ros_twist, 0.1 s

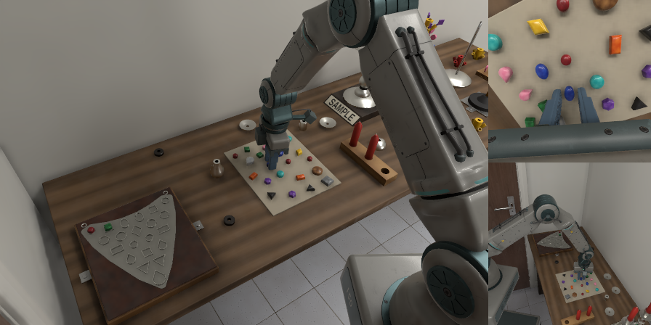R 272 -486 22, 1 0 -100, -20 98 0, 23. Base. Camera 381 229 746, -4 -70 -71, -100 3 2

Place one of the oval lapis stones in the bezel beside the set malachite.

twist: {linear: {x: 0.000, y: 0.000, z: 0.000}, angular: {x: 0.00, y: 0.00, z: 0.00}}
gripper: {position: 0.000}
cmd_vel: {linear: {x: 0.000, y: 0.000}, angular: {z: 0.00}}
